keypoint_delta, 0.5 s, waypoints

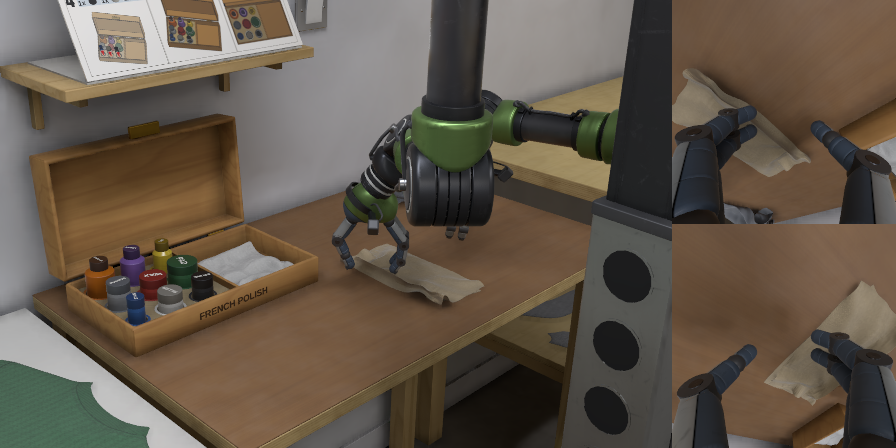R 234 635 1514, -12 99 -4, -10 -5 -99, 60, tips 0 -39 146, 12 38 147, -12 37 147. L 69 641 1356, 5 99 14, -100 4 8, 59, tips 0 39 145, 12 -38 147, -12 -37 146. Base. Camera 1527, 0 39 92, 100 -1 0

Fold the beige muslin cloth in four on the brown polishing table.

R459521464453497485557503501t500500500i500500500m500500500 L533518549526499534493503435t500500500i500499500m500500500 B500500500
